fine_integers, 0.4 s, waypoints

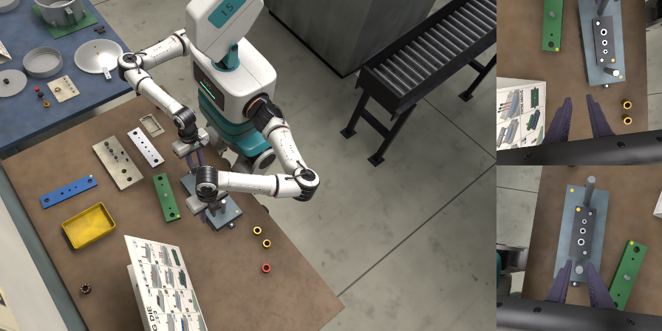R 310 171 113, 0 25 -97, 100 1 0, 29. L 401 380 182, 0 0 -100, -100 -1 0, 29. Base. Camera 693 858 1453, -35 -38 -86, -80 59 7
30984,17128,11291,-20797,-20960,-2611,2925,40061,38028,18206,-22263,22137,-22,2926,0,0,0

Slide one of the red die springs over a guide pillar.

30604,13795,16934,-19259,-21688,-3013,5525,40055,38015,18224,-22260,22136,-25,2926,-13,-5,1
